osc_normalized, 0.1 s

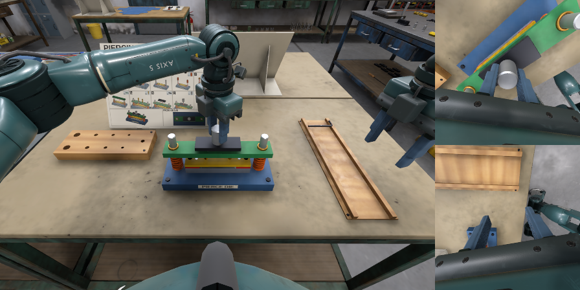R 388 -331 212, -1 0 -100, -97 -26 1, 62. L 497 -1 157, 1 0 -100, -78 -62 -1, 31. Base. Head 0 43. Camera 112 0 478, 73 0 -68, 0 -100 0

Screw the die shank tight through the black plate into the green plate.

[0.000, 0.000, 0.000, 0.000, 0.000, 0.000, -0.13, 0.000, 0.000, 0.000, 0.000, 0.000, 0.000, 1.00, 0.000, 0.000, 0.000, 0.000, 0.000]
